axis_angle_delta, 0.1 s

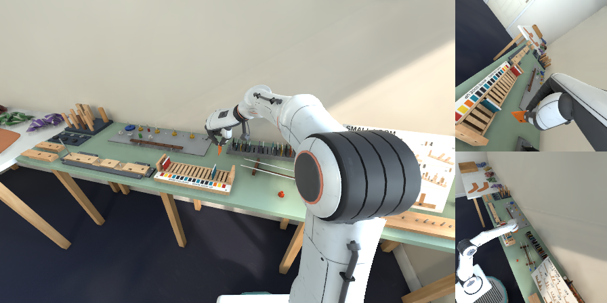R 683 186 171, 33 2 -95, 27 96 11, 0, tips 21 57 176, 23 76 178, 9 64 90, -14 60 79, -31 59 72. Camera 28 156 643, 78 -1 -62, -1 -100 0

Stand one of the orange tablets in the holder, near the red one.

position: -0.7 5.4 0.0; rotation: 0.12 -0.99 -0.03 1.1; thumb: 0.2 0.8 -0.2; index: 0.2 -0.8 -0.3; middle: 0.0 -0.1 0.0; ring: 0.0 0.0 0.0; little: 0.1 0.0 0.0
